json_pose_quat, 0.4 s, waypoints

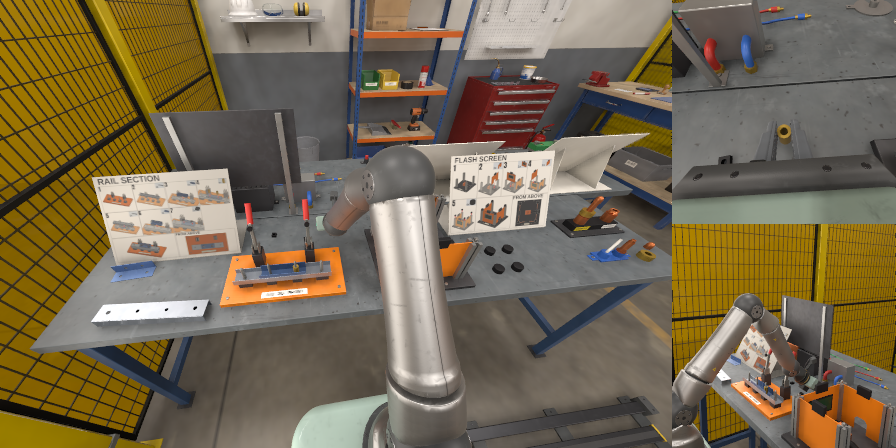R 691 65 63, 76 -1 -65, 0 -100 0, 17. Base. Camera 16 139 659, 74 -10 -67, -14 -99 0
{"arm": {"position": [0.691, 0.065, 0.063], "rotation": [0.003, 0.907, -0.001, 0.421], "gripper": 0.017}, "base": [0.000, 0.000, 0.000]}

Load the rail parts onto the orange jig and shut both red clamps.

{"arm": {"position": [0.586, 0.070, 0.120], "rotation": [0.005, 0.910, -0.009, 0.414], "gripper": 0.010}}
